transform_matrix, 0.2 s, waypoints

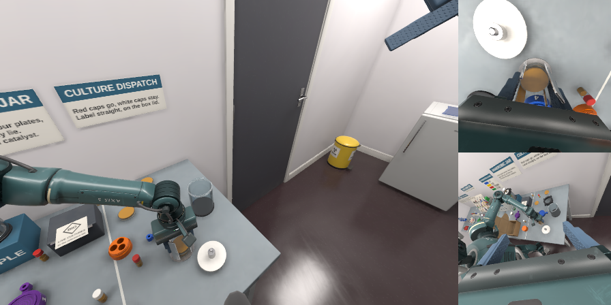R 379 -205 580, 18 77 -62, 83 -45 -32, 110. L 389 164 40, 0 0 -100, -51 86 0, 56. Base. Head 2 34. Camera 118 3 565, 83 3 -56, 4 -100 0
right matrix: 0.520 0.834 0.182 0.379 0.456 -0.452 0.767 -0.205 0.722 -0.316 -0.616 0.580; gripper: 0.110
left matrix: -0.859 -0.512 0.003 0.389 -0.512 0.859 0.004 0.164 -0.004 0.002 -1.000 0.040; gripper: 0.056
base: 0.000 0.000 0.000
head: 0.040 0.599

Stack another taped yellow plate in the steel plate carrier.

left matrix: -0.859 -0.511 0.003 0.389 -0.511 0.859 0.003 0.164 -0.004 0.002 -1.000 0.040; gripper: 0.076
